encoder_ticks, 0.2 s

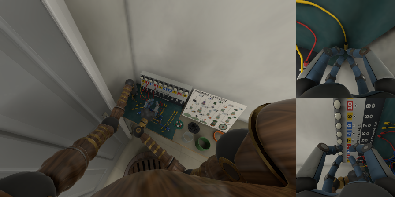R joints -13 -14 -25 105 -95 -74 -47, 562 -154 216, 80 -59 -1, 42 57 -70, 35, tips 0 -27 179, 28 0 179, 0 27 179, -27 0 179. L joints -11 35 -13 55 0 -69 -24, 858 29 37, 37 -2 -93, -64 72 -27, 19, tips 0 19 179, 19 0 179, 0 -19 179, -19 0 179. Torso joints 511. Base. Head -10 54. Camera 107 -14 945, 57 -11 -81, -18 -98 0
1902,1887,1760,3242,967,1209,1513,35,0,-27,179,28,0,179,0,27,179,-27,0,179,1925,2447,1906,2677,2048,1264,1773,19,0,19,179,19,0,179,0,-19,179,-19,0,179,511,0,0,2048,1929,2666

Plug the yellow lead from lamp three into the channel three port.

1902,1887,1760,3242,966,1209,1513,35,0,-27,179,28,0,179,0,27,179,-27,0,179,1922,2449,1906,2656,2044,1282,1785,19,0,19,179,19,0,179,0,-18,178,-19,0,179,511,0,0,2048,1929,2665
